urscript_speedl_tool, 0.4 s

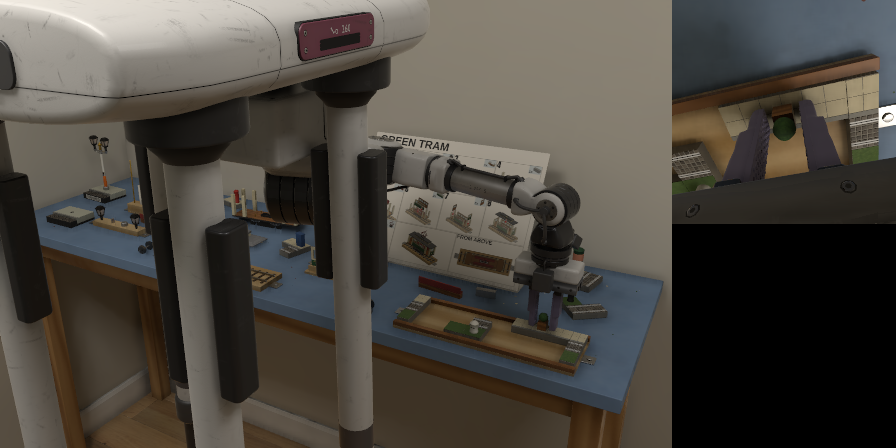R 366 619 1086, 0 100 0, 85 0 -52, 27. Base. Camera 655, -1 36 93, 100 2 0

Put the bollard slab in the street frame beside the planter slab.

speedl(in_tool([0.027, 0.009, -0.143, 0.01, 0.01, -0.04]), a=5)
rq_move(170)
set_base([0.000, 0.000, 0.000])
